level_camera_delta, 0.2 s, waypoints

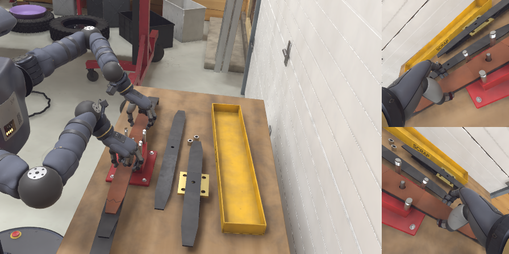R -143 785 989, 1 100 4, 100 -1 -8, 44, tips 15 16 124, 24 75 125, 6 75 125, -10 40 59, -21 40 53. L -123 785 1239, 1 100 -4, -100 1 8, 44, tips 15 -16 124, 23 -75 125, 7 -75 125, -10 -40 59, -21 -40 54. Base. Camera 892, 5 53 85, 100 -8 0

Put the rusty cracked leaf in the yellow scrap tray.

R499489500500500499485t503534491i498483496m500484495r500501498l500500499 L499489500500500500485t503466490i498517496m499518494r500499498l500499498 B500500500
